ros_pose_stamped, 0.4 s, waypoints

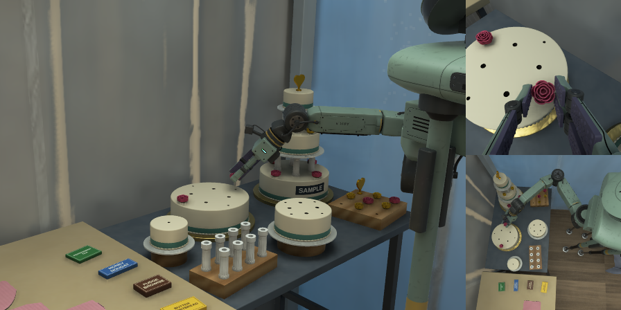R 793 152 137, 43 51 -74, 76 -65 0, 31. Base. Camera -648 1083 727, 81 -51 -30, -53 -85 2
pose: {position: {x: 0.7935, y: 0.1517, z: 0.1367}, orientation: {x: -0.847, y: -0.393, z: -0.325, w: 0.149}}
gripper: {position: 0.0310}
base: {forward: 0.0000, left: 0.0000, turn_left: 0.000}

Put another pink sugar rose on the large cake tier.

pose: {position: {x: 0.7915, y: 0.1499, z: 0.1307}, orientation: {x: -0.847, y: -0.392, z: -0.325, w: 0.149}}
gripper: {position: 0.0299}
base: {forward: -0.0003, left: -0.0003, turn_left: 0.000}
